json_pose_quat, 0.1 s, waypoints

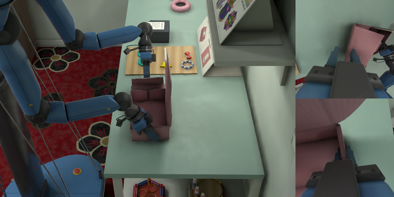R 536 -123 27, 55 -3 -84, 4 -100 6, 15. L 496 194 75, 4 -57 -82, 5 -82 57, 40. Base. Camera 580 -1298 1279, -4 75 -66, 100 3 -3
{"right": {"position": [0.536, -0.123, 0.027], "rotation": [0.024, 0.958, 0.027, 0.285], "gripper": 0.015}, "left": {"position": [0.496, 0.194, 0.075], "rotation": [0.299, 0.954, 0.031, 0.009], "gripper": 0.040}, "base": [0.000, 0.000, 0.000]}

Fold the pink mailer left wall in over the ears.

{"right": {"position": [0.537, -0.125, 0.024], "rotation": [0.037, 0.956, 0.027, 0.291], "gripper": 0.008}, "left": {"position": [0.496, 0.192, 0.074], "rotation": [0.300, 0.953, 0.031, 0.009]}, "base": [0.000, 0.000, -0.001]}
